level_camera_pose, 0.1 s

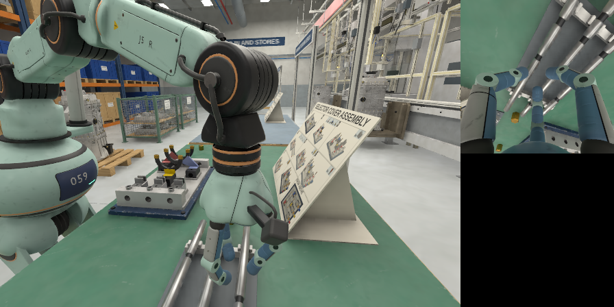R 4 245 252, -1 100 -1, -99 -1 13, 30, tips 0 -24 146, 20 12 146, -20 12 147. Base. Camera 1120, 0 29 96, 100 2 0
R501561313499600499401499513030t500500500i500500500m500500500 B500500500

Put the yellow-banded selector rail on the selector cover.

Rt500501500
